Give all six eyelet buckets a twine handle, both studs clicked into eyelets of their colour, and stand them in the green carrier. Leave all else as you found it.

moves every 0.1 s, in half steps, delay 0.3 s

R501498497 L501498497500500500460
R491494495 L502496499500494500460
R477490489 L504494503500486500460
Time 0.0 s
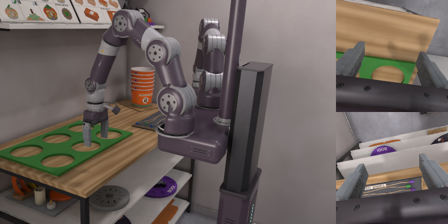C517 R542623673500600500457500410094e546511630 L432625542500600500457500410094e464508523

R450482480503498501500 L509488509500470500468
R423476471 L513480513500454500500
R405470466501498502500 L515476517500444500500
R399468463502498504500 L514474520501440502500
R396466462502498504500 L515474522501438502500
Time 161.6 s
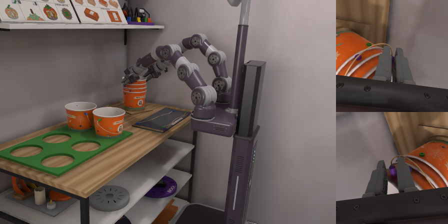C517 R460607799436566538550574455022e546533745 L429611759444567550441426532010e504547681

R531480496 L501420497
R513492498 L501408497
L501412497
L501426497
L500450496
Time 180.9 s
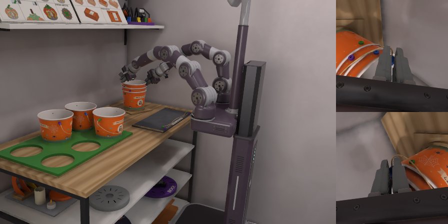C517 R460616798441562551539578451010e546543741 L426606759450562561451422539010e501548677

L495548498
L501534502
L503516505
L501510506
L502506508
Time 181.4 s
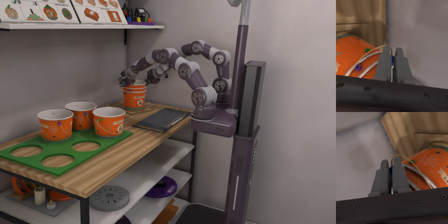C517 R460616798441562551539578451010e546542741 L424615759450562560449423538010e499553679

L503504510502500499500
R496498493 L509502509
R495498489 L514498511
R491498487 L517496512
R490498485 L518498513
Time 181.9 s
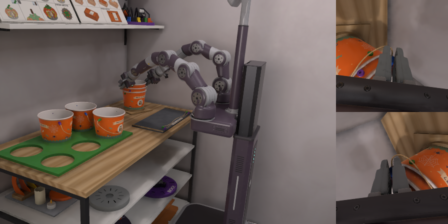C517 R460615799441562552539578451010e546542741 L424618761450562560449422537010e499555680

L515498513
hold
hold
R496498493 L506500504
R502498499 L502500499
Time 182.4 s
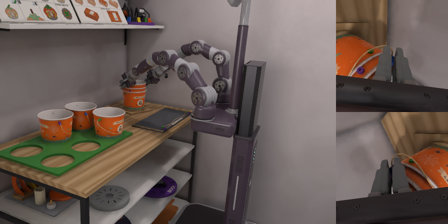C517 R460615798442562553539578451010e545542740 L425617762449562560449422537010e500554681

L501500497
hold
R504498498
hold
hold
